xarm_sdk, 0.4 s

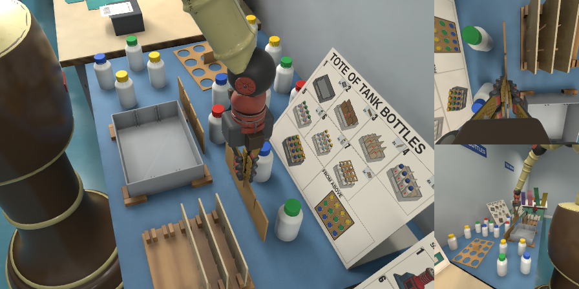R 545 -402 118, 0 0 -100, -100 1 0, 3. Base. Camera 322 -855 777, 22 63 -75, 94 -34 0
arm.set_servo_cartesian([545.3, -401.7, 118.3, -179.9, -0.2, -90.8])
arm.set_gripper_position(21)
base.move(0.0, 0.0, 0.0)

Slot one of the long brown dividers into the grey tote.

arm.set_servo_cartesian([523.4, -362.8, 195.6, -180.1, 0.4, -90.8])
arm.set_gripper_position(0)
base.move(0.2, 0.1, 0.0)
